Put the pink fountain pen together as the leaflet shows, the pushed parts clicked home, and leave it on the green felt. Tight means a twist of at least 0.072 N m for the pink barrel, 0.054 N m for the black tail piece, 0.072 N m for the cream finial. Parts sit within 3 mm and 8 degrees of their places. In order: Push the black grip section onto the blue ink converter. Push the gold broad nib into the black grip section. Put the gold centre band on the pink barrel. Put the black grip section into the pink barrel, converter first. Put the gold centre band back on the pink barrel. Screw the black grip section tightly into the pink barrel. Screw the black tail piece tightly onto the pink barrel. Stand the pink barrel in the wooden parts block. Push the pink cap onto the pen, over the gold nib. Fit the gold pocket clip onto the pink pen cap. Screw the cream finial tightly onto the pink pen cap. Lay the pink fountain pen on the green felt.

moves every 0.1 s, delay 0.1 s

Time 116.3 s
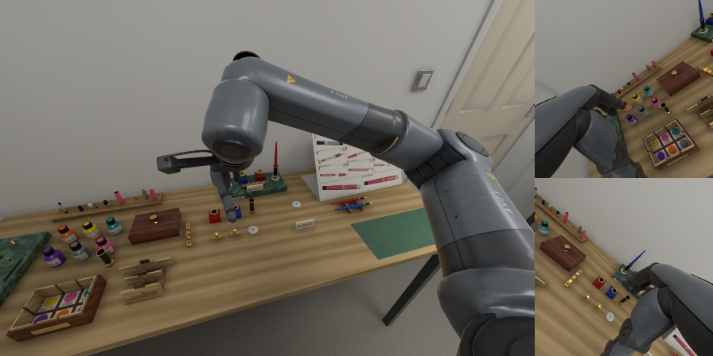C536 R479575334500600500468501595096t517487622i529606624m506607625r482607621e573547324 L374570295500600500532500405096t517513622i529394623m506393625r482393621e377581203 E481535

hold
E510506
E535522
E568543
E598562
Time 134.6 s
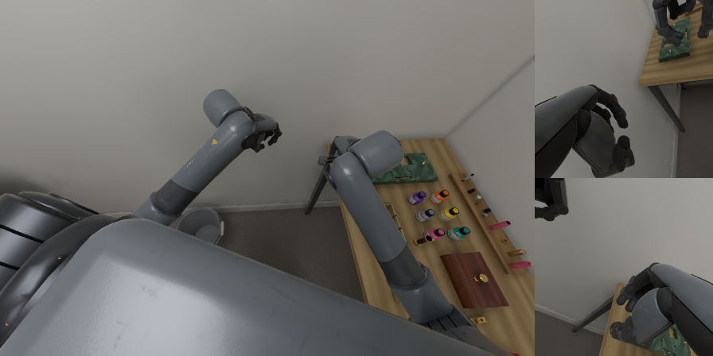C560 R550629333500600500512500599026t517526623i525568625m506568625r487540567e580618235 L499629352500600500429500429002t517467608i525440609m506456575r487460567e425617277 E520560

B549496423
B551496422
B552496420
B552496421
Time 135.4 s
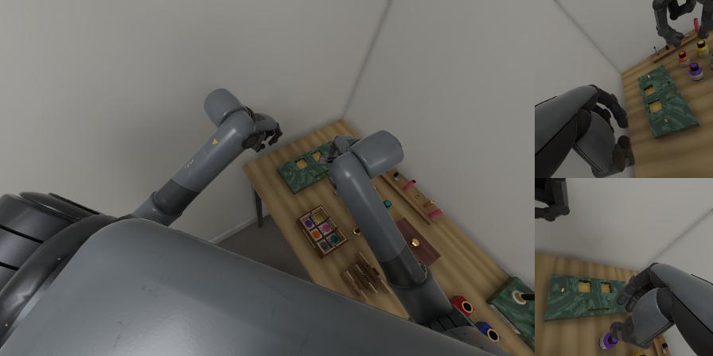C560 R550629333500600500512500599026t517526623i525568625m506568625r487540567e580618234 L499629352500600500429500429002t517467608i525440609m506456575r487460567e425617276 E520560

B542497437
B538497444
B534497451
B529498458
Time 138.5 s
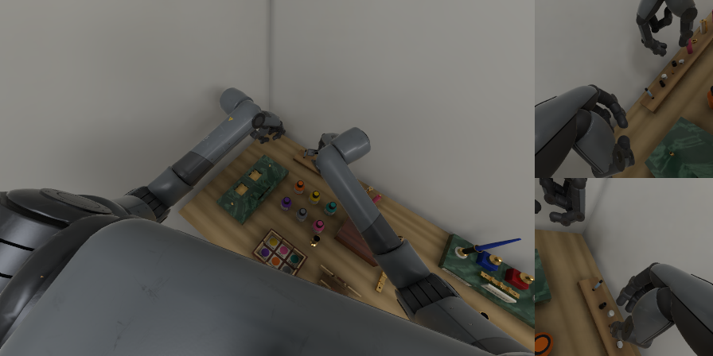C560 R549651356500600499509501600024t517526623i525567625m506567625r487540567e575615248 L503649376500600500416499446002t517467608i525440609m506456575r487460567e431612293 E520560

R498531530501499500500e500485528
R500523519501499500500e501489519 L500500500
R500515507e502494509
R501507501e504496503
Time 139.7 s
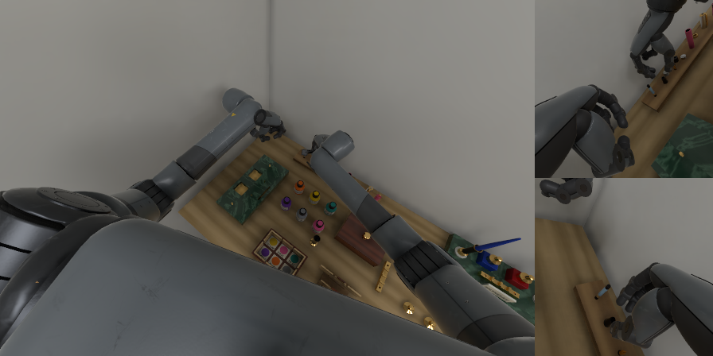C560 R548668368500600500507500600024t517526623i525567625m506567625r487540567e576608260 L504652379499600500414500449002t517467608i525440609m506456575r487460567e432611295 E520560

R499522500
R500516500
R500508500
hold
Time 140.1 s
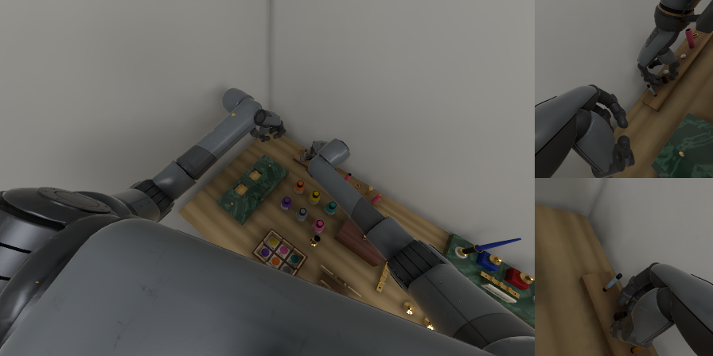C560 R548676368500600500507500600024t517526623i525567625m506567625r487540567e573609260 L504652379499600500414500449002t517467608i525440609m506456575r487460567e432611295 E520560

hold
R500500500
hold
Rt500502500i500497500m500497500
Rt500504500i500495500m500495500
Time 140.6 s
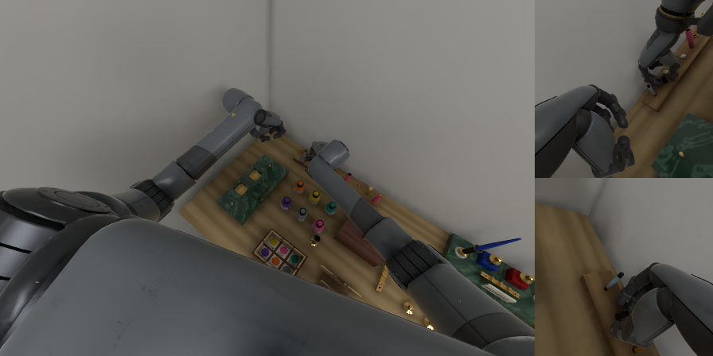C560 R548677368500600500507500600024t517526623i525567625m506567625r487540567e572609260 L504652379499600500414500449002t517467608i525440609m506456575r487460567e432611295 E520560

Rt500504500m500495500
Rt500504500i500495500m500495500
Rt500504500i500495500m500495500
Rt500504500i500495500m500495500
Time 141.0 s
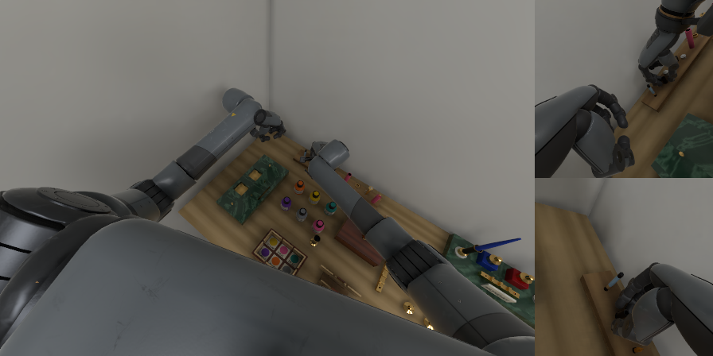C560 R548677368500600500507500600014t517531623i525561625m506561625r487540567e572609260 L504652379499600500414500449002t517467608i525440609m506456575r487460567e432611295 E520560

Rt500504500i499494500m500495500
Rt500504500i499494500m500495500
Rt500504500i499494500m500499500
Rt500501500i500499499m500498499
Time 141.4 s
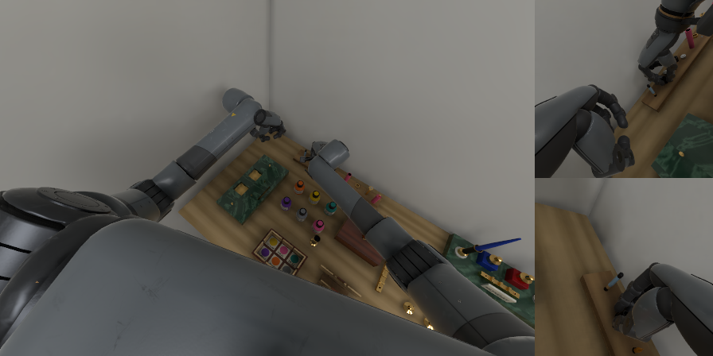C560 R548677368500600500507500600005t517535624i524555625m506556625r487540567e572609260 L504652379499600500414500449002t517467608i525440609m506456575r487460567e432611295 E520560

Rt500505498i500497498m500496498r500500499
Rt501509497i500496498m500494497r500500497
hold
Rm500494497r500500497
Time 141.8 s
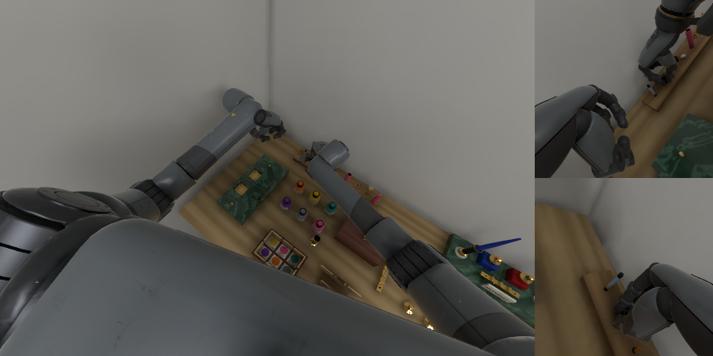C560 R548677368500600500507500600002t517536623i524554624m506556625r487540565e572609260 L504652379499600500414500449002t517467608i525440609m506456575r487460567e432611295 E520560

Rm500493497r500500497
R500499499r500500497
R500494499r500500497
R500489500500499500500
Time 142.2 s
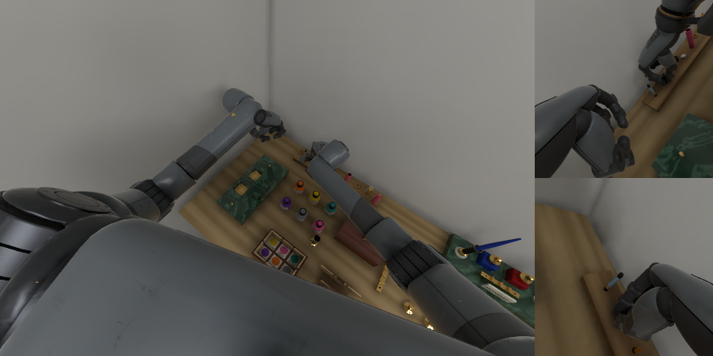C560 R548676368500600500507500600001t517537623i524553624m506555625r487540561e573609260 L504652379499600500414500449002t517467608i525440609m506456575r487460567e432611295 E520560

R499485500r500501497
R497481502500498500500
R492476507500489500500
R485471513499479499500t500508498r500501498
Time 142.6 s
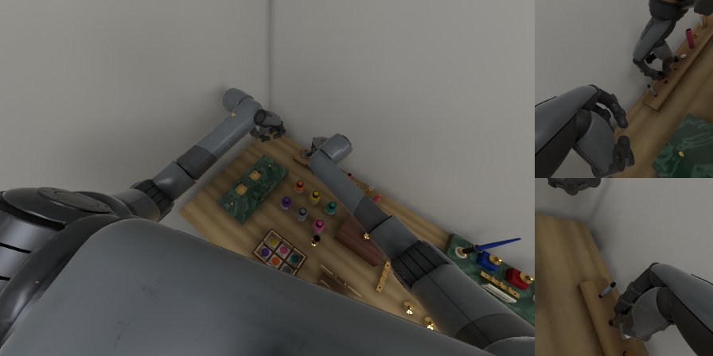C560 R547669369500600500503500600001t517536623i524553624m506555625r487541558e574609260 L504652379499600500414500449002t517467608i525440609m506456575r487460567e432611295 E520560

R480469516499474499500
R480471516500474500500 L500500500
R487485510500483501500t500510497i500496499r500501500
R494499504500493501500t500511496i500495498m500493497r500501500
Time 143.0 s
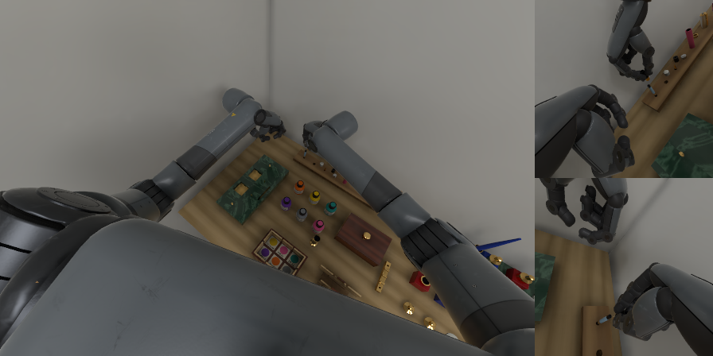C560 R539657375501600500467500594001t517537623i524553624m506555625r487542556e578601269 L504652379500600500414500449002t517467608i525440609m506456575r487460567e432611295 E520560

R499506501500498500500t500510497
R500505500t500507498i500497499m500494498
R500503500m500494497
Ri500498499
